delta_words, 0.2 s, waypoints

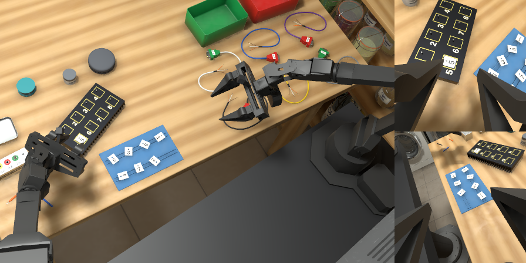R 220 1229 660, -79 56 -26, -30 2 96, 66. L -138 1333 586, 34 70 63, 88 0 -47, 38. Camera 1446, 12 90 43, 99 -13 0

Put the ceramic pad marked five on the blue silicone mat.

R up 1 tipaway 0 L left 2 down 26 away 20 tipaway 2 ccw 2 tipright 1
